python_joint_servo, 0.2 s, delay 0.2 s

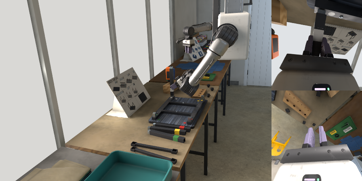R joints 58 89 -63 134 86 -87 -1, 330 -400 346, 0 0 -100, 72 -70 0, 16. L joints 34 3 -88 93 -20 -83 84, 421 -122 118, 81 -10 -58, 13 99 0, 24. Torso joints 468. Base. Camera 63 1776 754, 32 -89 -32, -95 -31 -8
right.servo_j([1.012, 1.550, -1.100, 2.338, 1.498, -1.513, -0.012])
right.gripper.move(0.016)
left.servo_j([0.595, 0.049, -1.528, 1.621, -0.351, -1.453, 1.458])
left.gripper.move(0.024)
torso.move(0.468)
base.move(0.000, 0.000, 0.000)

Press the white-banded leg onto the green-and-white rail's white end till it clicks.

right.servo_j([1.010, 1.552, -1.101, 2.338, 1.497, -1.511, -0.014])
left.servo_j([0.590, 0.039, -1.553, 1.556, -0.372, -1.410, 1.499])
left.gripper.move(0.000)
